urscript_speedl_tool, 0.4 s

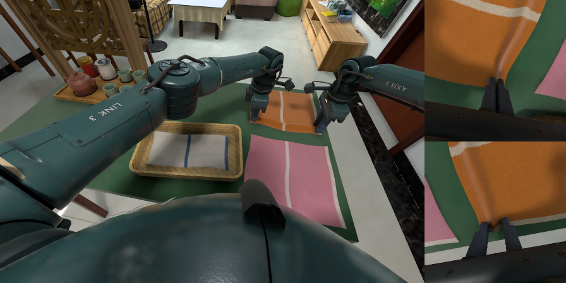R 371 444 415, 1 100 -1, 19 1 98, 25. L 153 444 460, 0 100 0, -19 0 -98, 3. Base. Head 12 52. Camera 457, 0 79 62, 100 0 0

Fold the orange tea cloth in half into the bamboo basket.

speedl(in_tool([0.000, 0.000, 0.000, 0.00, 0.00, 0.00]), a=5) # right
rq_move(210) # right
speedl(in_tool([0.000, 0.000, 0.000, 0.00, 0.00, 0.00]), a=5) # left
rq_move(245) # left
set_base([0.000, 0.000, 0.000])
set_head([0.00, 0.00])
